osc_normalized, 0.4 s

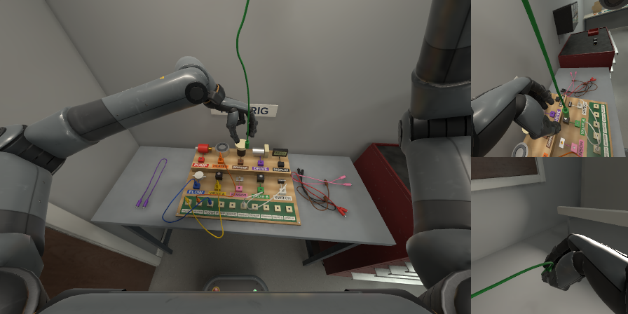R 525 -25 772, 73 53 -43, 1 62 78, 4, tips 16 35 123, 24 56 124, 6 54 125, -14 43 56. L 510 -25 313, -25 -18 -95, -59 81 1, 37, tips 17 -20 124, 26 -73 125, 6 -74 125, -13 -40 67. Base. Head 0 49. Camera 128 1 643, 66 0 -75, 0 -100 0

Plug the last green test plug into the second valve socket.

[0.000, 0.000, 0.000, 0.000, 0.000, 0.000, 1.00, 0.000, 0.000, 0.000, 0.000, 0.000, 0.000, 0.000, 0.000, 0.000, 0.000, 0.000, 0.000, -0.011, 0.008, -0.001, -0.007, -0.014, 0.000, 0.23, 0.000, 0.000, 0.000, 0.000, 0.000, 0.000, 0.000, 0.000, 0.000, 0.000, 0.000, 0.000, 0.000, 0.000, 0.000, 0.000, 0.000]
